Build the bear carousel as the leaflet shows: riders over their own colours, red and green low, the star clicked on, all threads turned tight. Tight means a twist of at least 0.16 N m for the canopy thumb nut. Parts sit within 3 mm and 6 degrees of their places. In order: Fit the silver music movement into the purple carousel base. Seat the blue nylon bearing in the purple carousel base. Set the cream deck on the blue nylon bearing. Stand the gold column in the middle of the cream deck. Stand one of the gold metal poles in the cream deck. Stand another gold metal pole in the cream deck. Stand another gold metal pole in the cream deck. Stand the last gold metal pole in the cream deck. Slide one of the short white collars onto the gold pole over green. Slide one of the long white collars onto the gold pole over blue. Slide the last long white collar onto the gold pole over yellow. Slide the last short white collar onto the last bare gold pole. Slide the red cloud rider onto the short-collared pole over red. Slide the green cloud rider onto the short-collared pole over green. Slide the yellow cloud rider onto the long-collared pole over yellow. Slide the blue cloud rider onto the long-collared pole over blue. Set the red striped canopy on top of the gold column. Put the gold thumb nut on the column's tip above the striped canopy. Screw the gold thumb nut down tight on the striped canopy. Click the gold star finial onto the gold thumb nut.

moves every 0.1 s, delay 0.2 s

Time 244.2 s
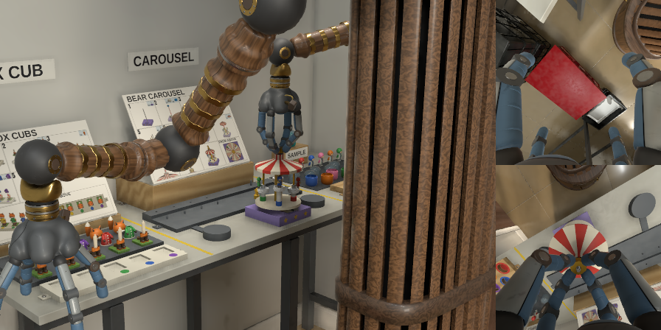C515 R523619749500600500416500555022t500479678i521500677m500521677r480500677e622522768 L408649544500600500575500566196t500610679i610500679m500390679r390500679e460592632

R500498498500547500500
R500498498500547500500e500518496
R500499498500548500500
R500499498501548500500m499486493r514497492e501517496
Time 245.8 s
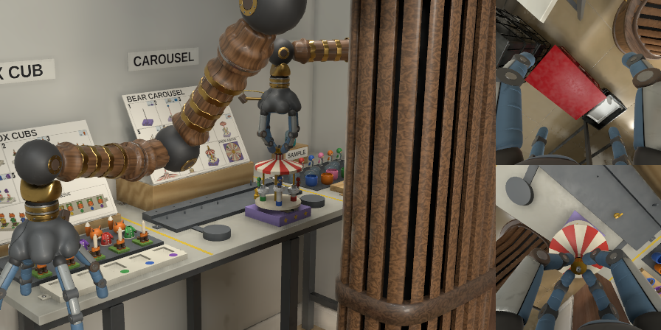C515 R523619748500600500579500561028t500476678i524500678m500524678r477500677e626543763 L408649544500600500575500566196t500610679i610500679m500390679r390500679e460593632

Rr494500501
hold
R501499499500498500500
R501499499500482500500e497489504
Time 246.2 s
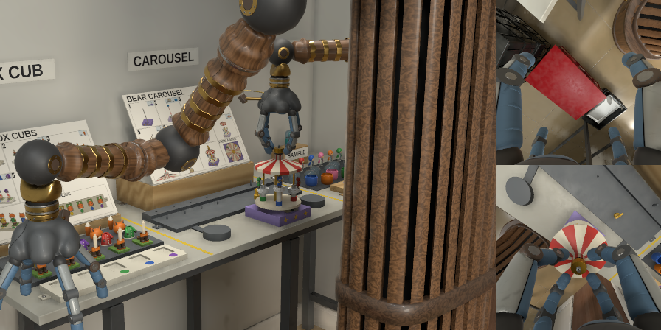C515 R523619748500600500579500561054t500463679i537500679m500537679r464500679e626543763 L408649544500600500575500566196t500610679i610500679m500390679r390500679e460593632

R501499499500463500500
R500499499500453500500e496479507
R500499499500452500500
R501499499500452500500e494482505
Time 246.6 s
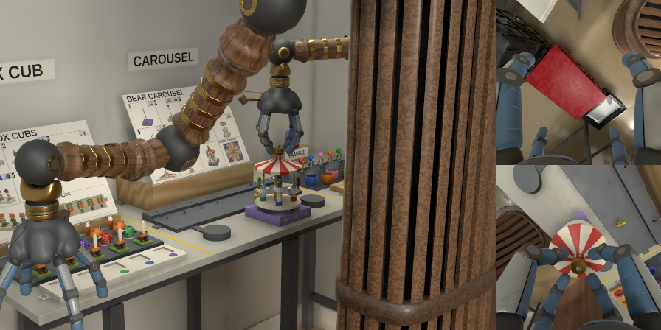C515 R523619748501600500559500581055t500462679i537500679m500537679r463500679e626539764 L408649544500600500575500566196t500610679i610500679m500390679r390500679e460592632

R501499499499452500500
R501499500499452500500e495481505
R501500500500452501500
R500499499500452501500e495485503
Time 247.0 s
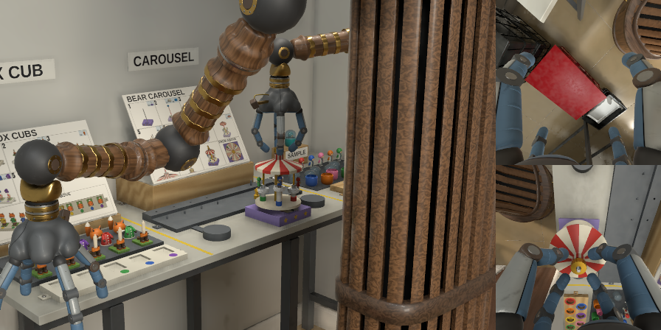C515 R523618748501600500488500599055t500462679i537500679m500537679r463500679e624531767 L408649544500600500575500566196t500610679i610500679m500390679r390500679e460592632

R501499499500452500500
R501499499500452500500e492485503
R500499499500453500500
R500499499500453500500e493484503
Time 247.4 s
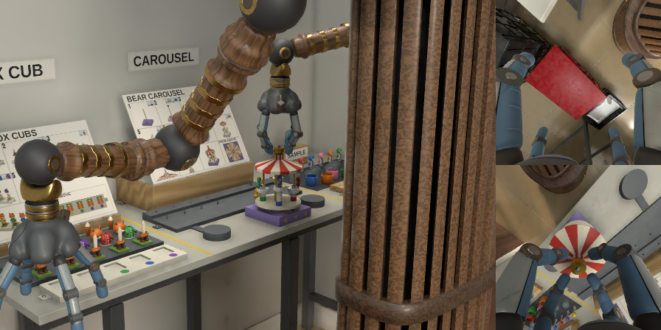C515 R523619748500600500424500565055t500462679i537500679m500537679r463500679e623523768 L408649544500600500575500566196t500610679i610500679m500390679r390500679e460592632

R501499500500452500500
R501499499500452499500
R501499499500452500500e492488501
R501499499500452500500
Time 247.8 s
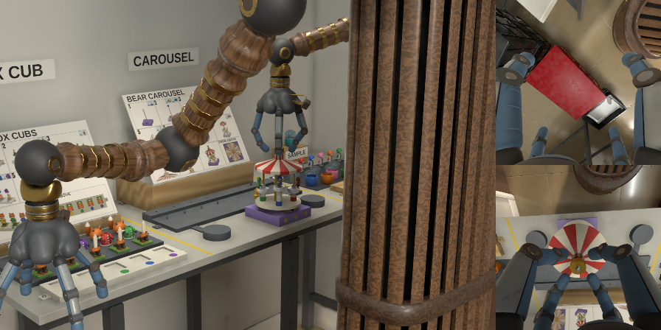C515 R523619748500600500400500506055t500462679i537500679m500537679r463500679e620516769 L408649544500600500575500566196t500610679i610500679m500390679r390500679e460593632

R501499499500452500500
R501500499500452500500e492489502
R500499500500452500500
R500499499500453500500
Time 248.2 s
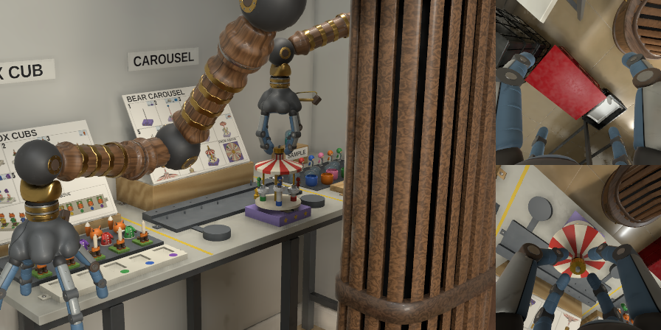C515 R523619748500600500429500430055t500462679i537500679m500537679r463500679e618511770 L408649544500600500575500566196t500610679i610500679m500390679r390500679e460591632

R501498499500453500500e492489500
R502499499500454500500 Le501499501
R501499499500469500500
R500499500500488500500
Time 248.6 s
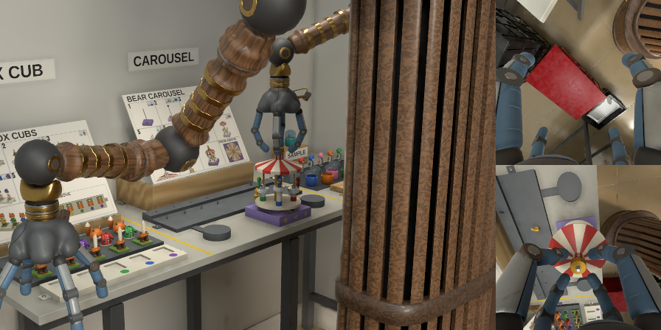C515 R523619748500600500495500400055t500462679i537500679m500537679r463500679e616505770 L408649544500600500575500566196t500610679i610500679m500390679r390500679e459593632

R501501499
hold
R501499499500500500500
R501499499500486500500
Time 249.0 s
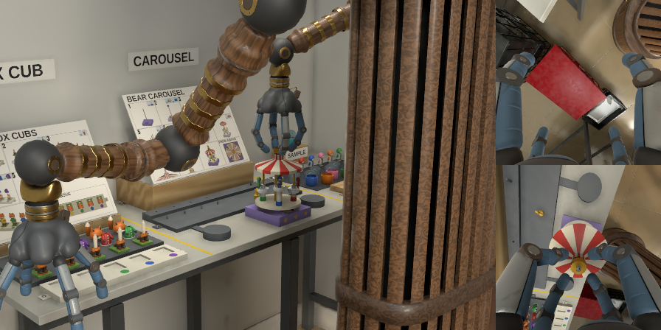C515 R523619748500600500523500403055t500462679i537500679m500537679r463500679e614503770 L408649544500600500575500566196t500610679i610500679m500390679r390500679e460592632

R501499499500467500500
R501499499500457500500
R500499499500454500500e493493500
R500499499500454500500
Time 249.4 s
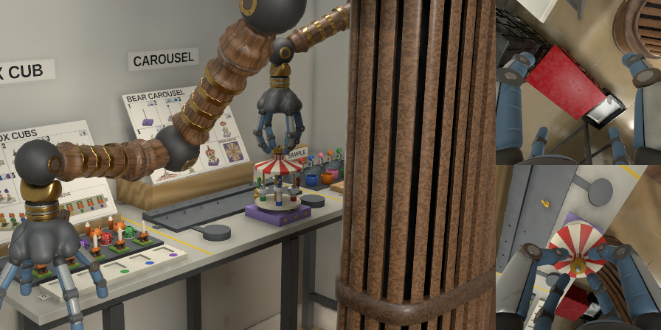C515 R523619748501600500554500416055t500462679i537500679m500537679r463500679e614502770 L408649544500600500575500566196t500610679i610500679m500390679r390500679e460592632

R500499499500454500500e493493500
R501499499500459501500
R501499500500476501500
R502500500500493500500
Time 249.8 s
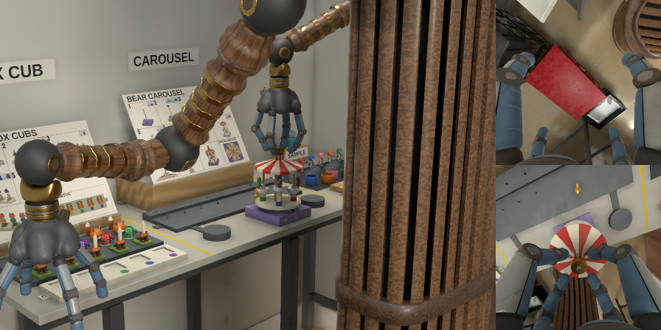C515 R523619748500600500596500470055t500462679i537500679m500537679r463500679e612499770 L408649544500600500575500566196t500610679i610500679m500390679r390500679e460593632

hold
hold
Rt500504500i497500500m500496500r504500500
R500499499500500500500t500509500i491500500m500491500r509500500
Rt500512500i488500500m500487500r512500500
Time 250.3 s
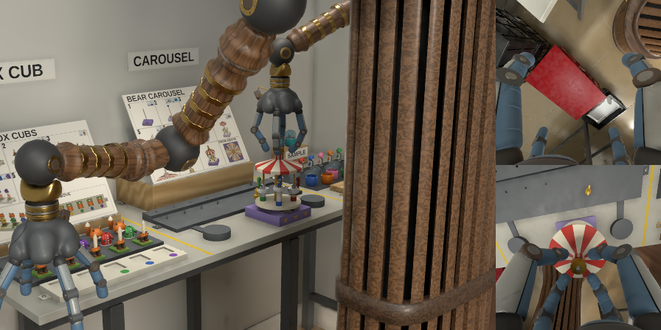C515 R523619748500600500599500483055t500462679i537500679m500537679r463500679e612498770 L408649544500600500575500566196t500610679i610500679m500390679r390500679e460592632

R501499499t500513500i488500500m500487500r513500500
Rt500512500i487500500m500487500r513500500
Rt500503499i495500498m500495498r505500498
Rt500507497i490500495m500490495r510500495
